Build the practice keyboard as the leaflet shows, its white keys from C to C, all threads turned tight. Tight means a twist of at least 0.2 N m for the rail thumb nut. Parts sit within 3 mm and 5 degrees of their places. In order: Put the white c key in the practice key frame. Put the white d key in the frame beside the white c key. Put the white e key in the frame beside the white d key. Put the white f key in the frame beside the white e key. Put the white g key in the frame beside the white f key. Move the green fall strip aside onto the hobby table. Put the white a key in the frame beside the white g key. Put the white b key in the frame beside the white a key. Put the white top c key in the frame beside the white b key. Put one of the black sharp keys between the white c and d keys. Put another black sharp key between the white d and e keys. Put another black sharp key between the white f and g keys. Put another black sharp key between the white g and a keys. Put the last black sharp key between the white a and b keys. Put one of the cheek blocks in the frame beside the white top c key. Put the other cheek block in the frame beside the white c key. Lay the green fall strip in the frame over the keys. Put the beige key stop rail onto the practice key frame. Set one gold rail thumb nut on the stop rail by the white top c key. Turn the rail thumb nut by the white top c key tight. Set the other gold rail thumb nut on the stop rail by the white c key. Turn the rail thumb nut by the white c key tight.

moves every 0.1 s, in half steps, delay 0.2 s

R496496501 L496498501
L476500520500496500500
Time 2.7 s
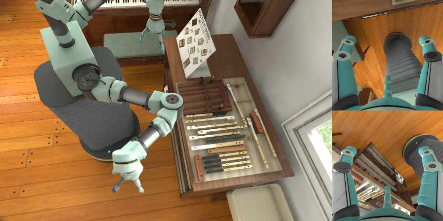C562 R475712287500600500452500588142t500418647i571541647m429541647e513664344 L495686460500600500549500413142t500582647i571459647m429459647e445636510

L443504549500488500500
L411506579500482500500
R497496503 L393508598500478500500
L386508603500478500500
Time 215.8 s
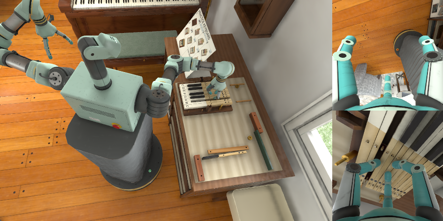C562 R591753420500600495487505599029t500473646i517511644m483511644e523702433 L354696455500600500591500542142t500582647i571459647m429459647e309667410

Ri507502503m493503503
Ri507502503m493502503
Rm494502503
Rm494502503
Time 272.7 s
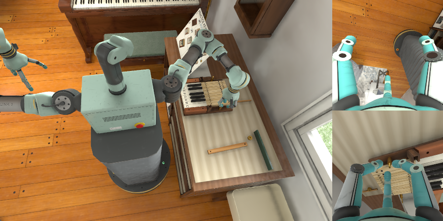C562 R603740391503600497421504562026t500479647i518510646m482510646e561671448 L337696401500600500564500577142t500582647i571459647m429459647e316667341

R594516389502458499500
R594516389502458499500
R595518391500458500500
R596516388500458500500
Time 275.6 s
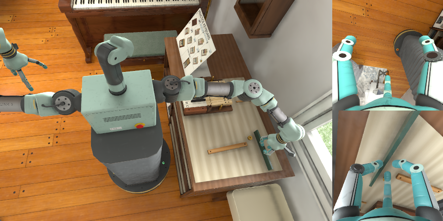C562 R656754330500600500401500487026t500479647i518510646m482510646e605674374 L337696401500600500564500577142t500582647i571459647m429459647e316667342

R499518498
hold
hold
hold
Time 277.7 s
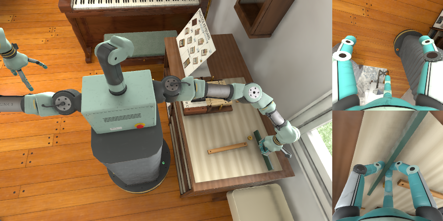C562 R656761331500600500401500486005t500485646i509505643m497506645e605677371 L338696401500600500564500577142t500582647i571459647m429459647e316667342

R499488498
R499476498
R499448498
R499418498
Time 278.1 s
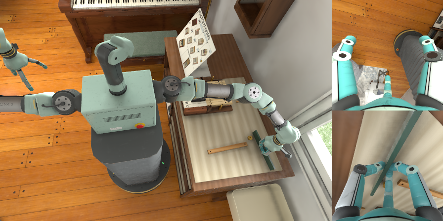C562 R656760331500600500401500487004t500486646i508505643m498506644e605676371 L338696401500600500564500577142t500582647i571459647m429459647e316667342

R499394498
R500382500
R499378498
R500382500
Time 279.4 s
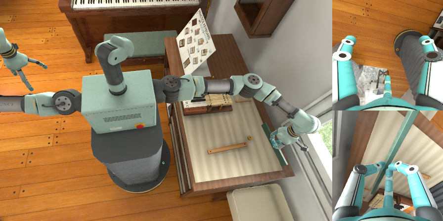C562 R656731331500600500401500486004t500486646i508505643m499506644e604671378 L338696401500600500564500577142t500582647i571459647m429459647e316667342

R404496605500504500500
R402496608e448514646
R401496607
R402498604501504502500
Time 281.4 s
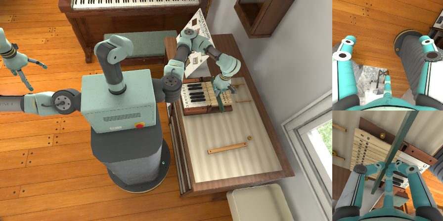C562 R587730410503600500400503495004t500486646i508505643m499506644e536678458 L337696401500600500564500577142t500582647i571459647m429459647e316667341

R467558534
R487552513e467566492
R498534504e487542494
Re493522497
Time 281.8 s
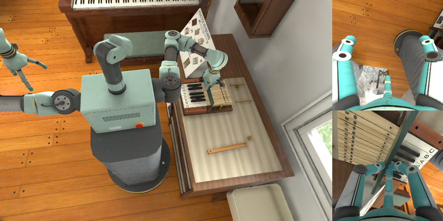C562 R576736422503600500400503496004t500486646i508505643m499506644e518685460 L337696401501600500564500577142t500582647i571459647m429459647e316667341

hold
hold
hold
hold
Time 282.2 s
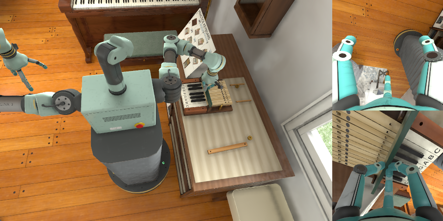C562 R576740422502600500400502496004t500486646i508505643m499506644e517690459 L337696401500600500564500577142t500582647i571459647m429459647e316667341

hold
hold
R503498498
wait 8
R502490496
R505482497
R517478501
R533482504497500499500
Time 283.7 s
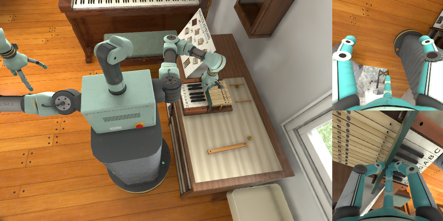C562 R576740422502600500400502496004t500486646i508505643m499506644e517690459 L337696401500600500564500577142t500582647i571459647m429459647e316667341

R546488507
R554496507
R554504507499502498500
R548512506499502498500
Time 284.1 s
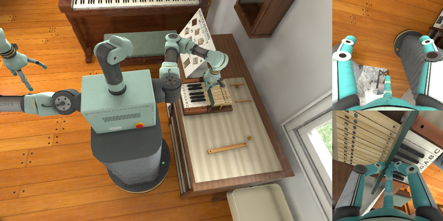C562 R580737423502600499400502496004t500486646i508505643m499506644e522688459 L337696401500600500564500577142t500582647i571459647m429459647e316667341

R534524503
R520534502
R509538499
R502536499
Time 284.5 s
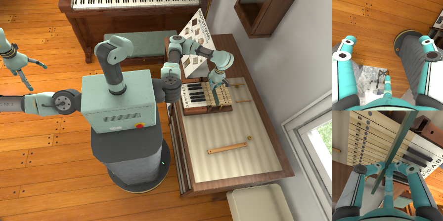C562 R587739424503600499400503496004t500486646i508505643m499506644e526690458 L337696401500600500564500577142t500582647i571459647m429459647e316667341

R501530497
R499522498
R502514499
Rt500519489i481489486m520485482
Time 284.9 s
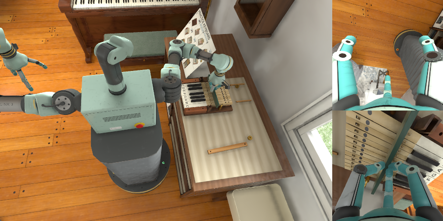C562 R588745424503600498400503497004t500486646i508505643m499506644e525697457 L337696401500600500564500577142t500582647i571459647m429459647e316667341

Rt500507497i493496496m507494495
Rt500499500i501500500m499500500
Rt500498500i501501500m498501500
Rt500497500i502501500m497501500
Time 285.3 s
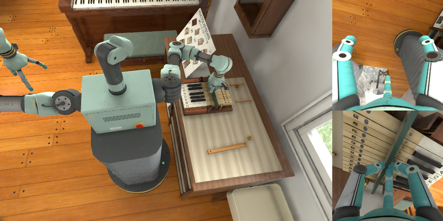C562 R588747424503600499400503497005t500485646i509505643m498506644e525698456 L337696401500600500564500577142t500582647i571459647m429459647e316667341

Rt500497500i503502500m497502500
Rt500491500i508505502m484506501
Rt500493500i508505502m483506501
R501498497t500497500i507504502m487504501
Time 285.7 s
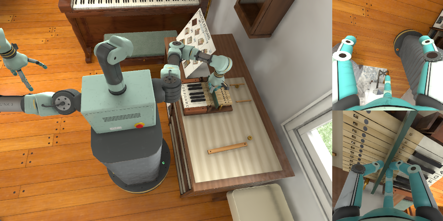C562 R588747424503600499400503497012t500481646i511507644m495508645e525698456 L337696401500600500564500577142t500582647i571459647m429459647e316667341

Rm494501501
hold
hold
hold
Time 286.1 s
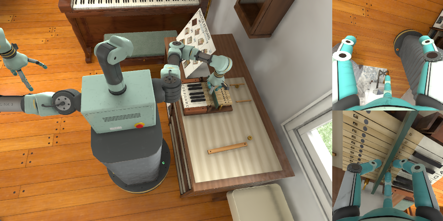C562 R588747424503600499400503497032t500476646i520512646m479513646e525698456 L337696401500600500564500577142t500582647i571459647m429459647e316667341

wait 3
R501502497501494502500
R502504496502488503500
R504508495503484505500
R504508495501482506500
hold
hold
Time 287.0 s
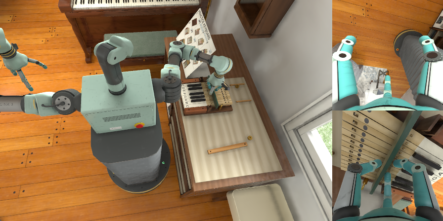C562 R588747424502600499400502492032t500476646i520512646m479512646e526697456 L337696401500600500564500577142t500582647i571459647m429459647e316667341

hold
hold
Rt500503500i498498500m503498500
Rt500504500i497498500m504498500
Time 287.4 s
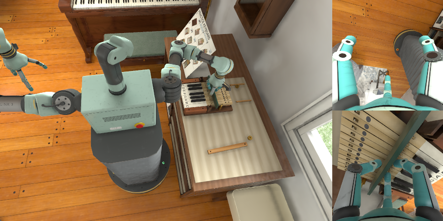C562 R588748424500600500401500487032t500476646i520512646m479512646e527696456 L337696401500600500564500577142t500582647i571459647m429459647e316667341

Rt500504500m504498500
Rt500504500i497498500m504498500
Rt500504500i497498500m504497500
Rt500504500m504497500
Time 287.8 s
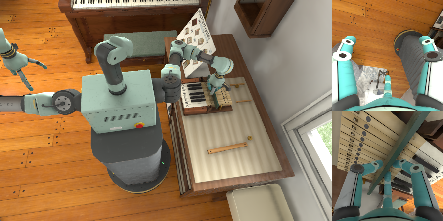C562 R588748424500600500401500487025t500480646i518510646m483510646e527696456 L337696401500600500564500577142t500582647i571459647m429459647e316667341

Rt500504500i497498500m504497500
Rt500504500i497498500m504498500
Rt500499500i497498501m505497500
Ri501501501m505497500
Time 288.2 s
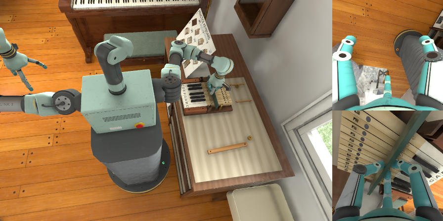C562 R588748424500600500401500487016t500484647i515508646m487508647e527696456 L337696401500600500564500577142t500582647i571459647m429459647e316667341

Ri501501500m505496499
Rm506496499
Rm506496499
Rt500505498i494496497m506495496
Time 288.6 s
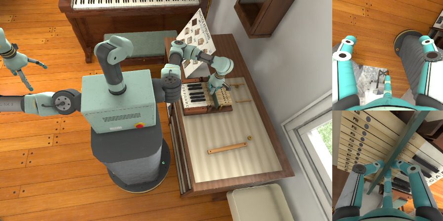C562 R588748424500600500401500487014t500482647i514508647m491506647e527696456 L337696401500600500564500577142t500582647i571459647m429459647e316667341

Rt500516492i481489488m518489486
Rt500525485i471483478m526483475
Rt500527484i473484478m526482474
R502498499m526482474
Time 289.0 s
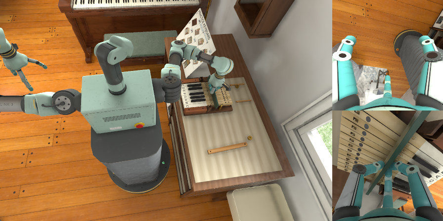C562 R588748424500600500401500487005t500484646i508505643m497505645e527696456 L337696401500600500564500577142t500582647i571459647m429459647e316667341

Rt500525485
Ri475485479
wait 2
R501492497
R501482497
R501468497
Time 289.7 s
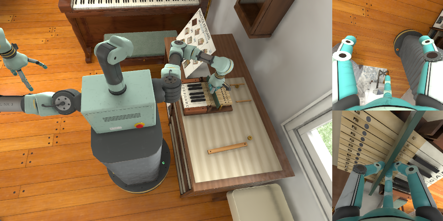C562 R588748424500600500401500487004t500485645i507505643m497505645e527697456 L337696401500600500564500577142t500582647i571459647m429459647e316667341

R499458498
R492456498
R479460496
R464474494502500499500
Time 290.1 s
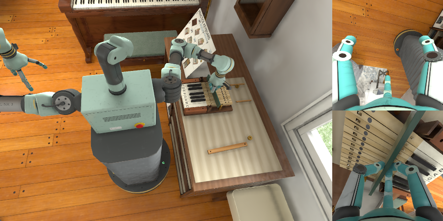C562 R588745424500600500401500487004t500485645i507505643m497505645e528693457 L337696401500600500564500577142t500582647i571459647m429459647e316667341

R453486491
R447496490501498497500
R448500492
R461500493
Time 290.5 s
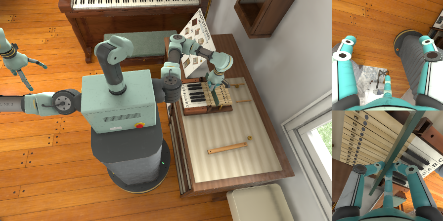C562 R583740423500600500401500487004t500485645i507505643m497505645e524688459 L337696401500600500564500577142t500582647i571459647m429459647e316667341

R478500495
hold
hold
hold
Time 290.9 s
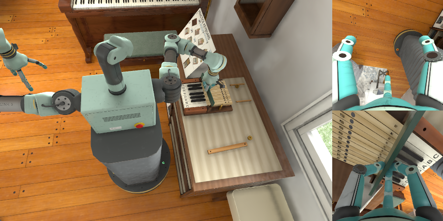C562 R576740422502600500401502486004t500485645i507505643m497505645e517689459 L337696401500600500564500577142t500582647i571459647m429459647e316667341

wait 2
R502498499501506497500
R502498499501512495500
R502498499501512495500
hold
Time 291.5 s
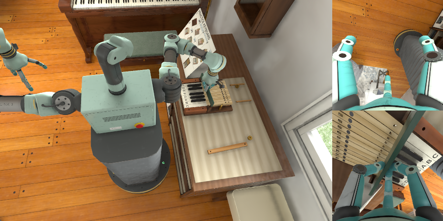C562 R576740422502600500401502486004t500485645i507505643m497505645e517689459 L337696401500600500564500577142t500582647i571459647m429459647e316667341

hold
hold
hold
hold
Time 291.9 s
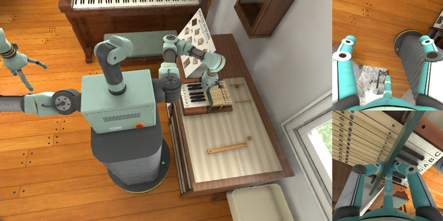C562 R576740422504600500400504491004t500485645i507505643m497505645e516690459 L337696401500600500564500577142t500582647i571459647m429459647e316667341

hold
R499500503506500491500
R500502507512502481500
R499506505515502482500
R499510503
R499508498
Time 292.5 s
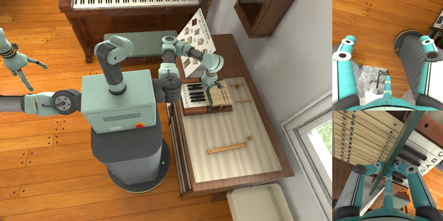C562 R576741423511599505401511492004t500485645i507505643m497505645e513693458 L337696401500600500564500577142t500582647i571459647m429459647e316667341

R496506498503502498500
R493502497
R493502497
R499502494500502500500
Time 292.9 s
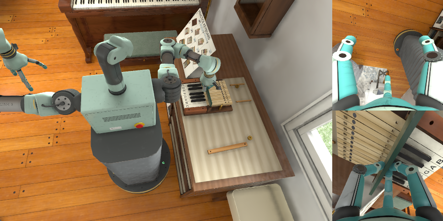C562 R576742423513599507401513493004t500485645i507505643m497505645e512695458 L337696401500600500564500577142t500582647i571459647m429459647e316667341

R505504492
R508504490498504501500
R509504488
R509502488
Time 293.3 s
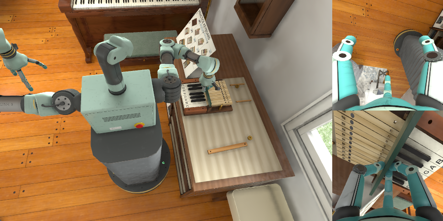C562 R575742423513599507401514494004t500485645i507505643m498505645e511696458 L337696401500600500564500577142t500582647i571459647m429459647e316667341

R508502486498502501500
R505504490496502500500
R504506491493500500500
R502506492
